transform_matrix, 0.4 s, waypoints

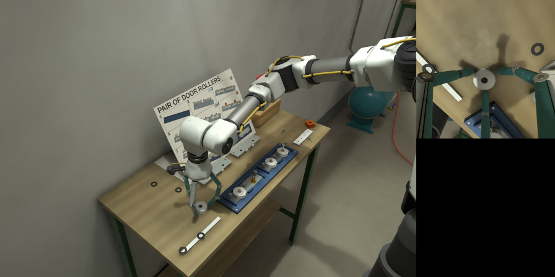R 535 -238 19, 0 0 -100, -28 -96 0, 53, tips 0 -33 200, 29 16 200, -29 16 199. Base. Camera 480 452 801, 3 -80 -60, -100 -3 -1
matrix: 0.961 -0.277 0.000 0.535 -0.277 -0.961 -0.003 -0.238 0.000 0.003 -1.000 0.019; gripper: 0.053; thumb: 0.000 -0.033 0.200; index: 0.029 0.016 0.200; middle: -0.029 0.016 0.199
base: 0.000 0.000 0.000

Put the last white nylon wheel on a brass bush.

matrix: 0.962 -0.275 -0.001 0.536 -0.275 -0.962 -0.004 -0.238 0.000 0.004 -1.000 0.016; gripper: 0.052; thumb: 0.000 -0.031 0.200; index: 0.026 0.015 0.200; middle: -0.027 0.015 0.200
base: 0.000 0.000 -0.001
